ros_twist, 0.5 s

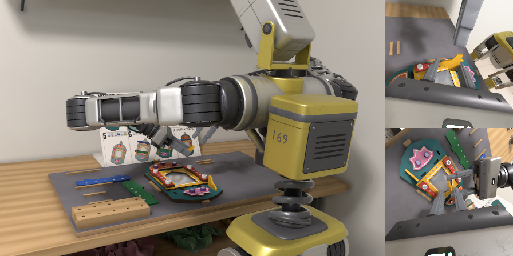R 372 10 183, 22 48 -85, 36 77 53, 23. L 396 44 136, -37 -77 -53, -90 43 1, 45. Base. Camera -610 630 509, 83 -50 -25, -50 -86 7

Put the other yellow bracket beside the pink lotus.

right_twist: {linear: {x: 0.014, y: 0.036, z: -0.060}, angular: {x: 0.02, y: 0.00, z: -0.02}}
right_gripper: {position: 0.023}
left_twist: {linear: {x: 0.000, y: 0.000, z: 0.000}, angular: {x: 0.00, y: 0.00, z: 0.00}}
left_gripper: {position: 0.035}
cmd_vel: {linear: {x: 0.000, y: 0.000}, angular: {z: 0.000}}
